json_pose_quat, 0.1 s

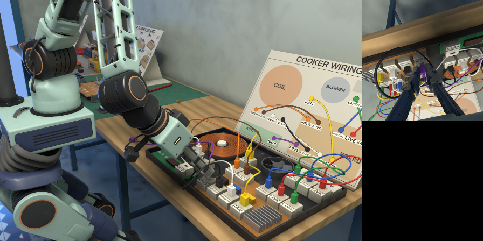R 225 -434 871, 65 -2 -76, 3 100 0, 15. Base. Camera -195 -942 1257, 53 76 -38, 82 -58 0
{"arm": {"position": [0.225, -0.434, 0.871], "rotation": [0.347, 0.015, 0.938, -0.006], "gripper": 0.015}, "base": [0.000, 0.000, 0.000]}

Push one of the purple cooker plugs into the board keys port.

{"arm": {"position": [0.226, -0.433, 0.864], "gripper": 0.000}}
